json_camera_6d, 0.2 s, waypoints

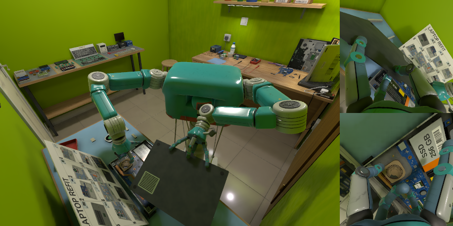R -216 218 782, 3 79 62, 82 33 -46, 63, tips 0 -42 123, 98 0 106, 0 35 124, 17 0 87. L 72 173 640, -47 80 -38, -22 -52 -82, 0, tips 0 -2 117, 79 0 120, 0 -11 119, -79 0 120. Base. Camera 1515, -2 -78 -62
{"right": {"position": [-0.216, 0.218, 0.782], "rotation": [0.571, -0.522, 0.634, 0.820, 0.334, -0.465], "gripper": 0.063, "thumb": [0.000, -0.042, 0.123], "index": [0.098, 0.000, 0.106], "middle": [0.000, 0.035, 0.124], "ring": [0.017, 0.000, 0.087]}, "left": {"position": [0.072, 0.173, 0.640], "rotation": [0.852, 0.305, -0.425, -0.223, -0.523, -0.823], "gripper": 0.000, "thumb": [0.000, -0.002, 0.117], "index": [0.079, 0.000, 0.120], "middle": [0.000, -0.011, 0.119], "ring": [-0.079, 0.000, 0.120]}, "base": [0.000, 0.000, 0.000]}

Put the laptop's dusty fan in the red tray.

{"right": {"position": [-0.215, 0.222, 0.786], "rotation": [0.571, -0.522, 0.633, 0.820, 0.334, -0.464], "gripper": 0.063, "thumb": [0.000, -0.042, 0.124], "index": [0.099, 0.000, 0.106], "middle": [0.000, 0.034, 0.124], "ring": [0.017, 0.000, 0.087]}, "left": {"position": [0.072, 0.173, 0.639], "rotation": [0.852, 0.305, -0.425, -0.220, -0.527, -0.821], "gripper": 0.000, "thumb": [0.000, -0.023, 0.096], "index": [0.076, 0.000, 0.121], "middle": [0.000, 0.026, 0.081], "ring": [-0.075, 0.000, 0.122]}, "base": [0.000, 0.000, 0.000]}
